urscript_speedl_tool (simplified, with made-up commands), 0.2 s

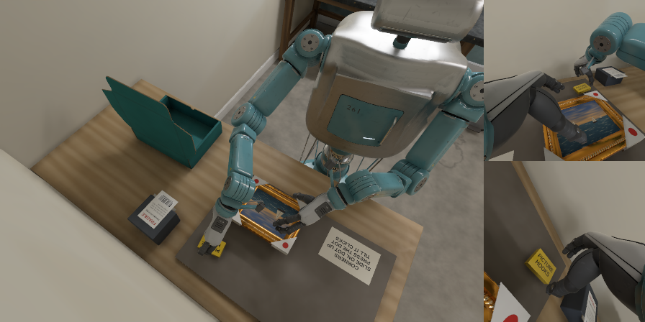R -102 833 238, -30 95 12, -41 -1 -91, 74, tips 15 2 124, 21 91 125, 4 92 125. L 126 764 298, -58 74 32, 55 7 83, 96, tips 15 12 123, 21 -104 125, 4 -107 125. Base. Camera 922, -1 85 52, 100 1 0

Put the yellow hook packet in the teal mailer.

right: speedl(in_tool([0.023, 0.027, 0.073, -0.02, -0.13, 0.01]), a=5)
right: rq_move(58)
right: set_thumb([0.000, 0.000, 0.000])
right: set_index([0.000, 0.000, 0.000])
right: set_middle([0.000, 0.000, 0.000])
left: speedl(in_tool([0.000, 0.000, 0.000, 0.00, 0.00, 0.00]), a=5)
left: rq_move(0)
left: set_thumb([0.000, 0.000, 0.000])
left: set_index([0.000, 0.000, 0.000])
left: set_middle([0.000, 0.000, 0.000])
set_base([0.000, 0.000, 0.00])
